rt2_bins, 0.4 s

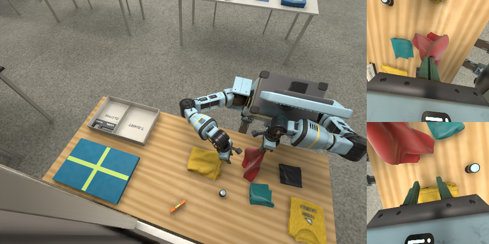R 462 -209 144, 0 42 -91, 100 -1 0, 43. L 397 -64 227, 13 0 -99, -99 1 -13, 2. Base. Camera 908 -321 1136, -51 -19 -84, -32 95 -2

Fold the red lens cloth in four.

0 130 138 129 162 126 128 148 156 141 172 119 123 127 255 128 128 128
